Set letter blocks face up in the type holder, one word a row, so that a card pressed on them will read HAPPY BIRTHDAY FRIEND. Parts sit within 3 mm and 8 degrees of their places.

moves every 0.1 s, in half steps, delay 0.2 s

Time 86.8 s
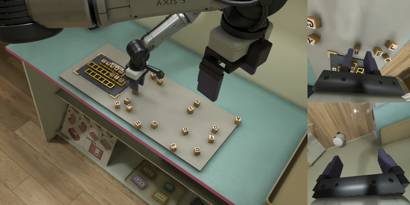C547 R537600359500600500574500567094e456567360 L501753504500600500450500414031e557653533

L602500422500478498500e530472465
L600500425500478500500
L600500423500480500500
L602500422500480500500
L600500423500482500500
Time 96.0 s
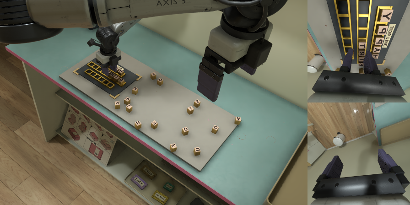C547 R537600359500600500574500567094e456567360 L467753524500600500582500557031e526663561

L562500387500582500500e559522415
L562500387500582500500e556516413
L562500389500580500500e553512410
L562500387500580500500e554508404
L562500389500582500500
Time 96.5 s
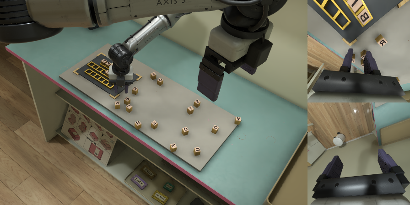C547 R537600359500600500574500567094e456567360 L483753495500600500599500488031e540668539

L561500391500580500500
L554500404500574500500
L545500418500564500500
L531502444500548500500
L518504466500530500500
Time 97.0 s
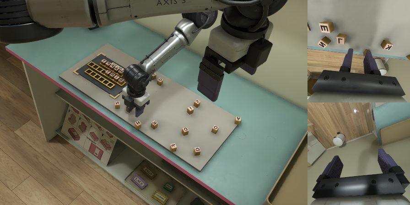C547 R537600359500600500574500567094e456567360 L498753466500600500565500424031e551667515

L507508488500514500500
L501510496
L500508500
Le502498493
hold
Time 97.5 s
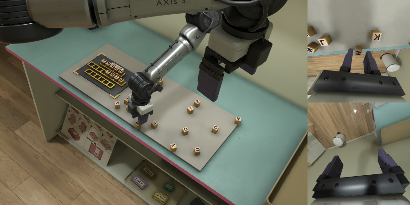C547 R537600359500600500574500567094e456567360 L500755464500600500558500418031e552666510

hold
L500508500
L500516500500502500500
L500524498
L500530500
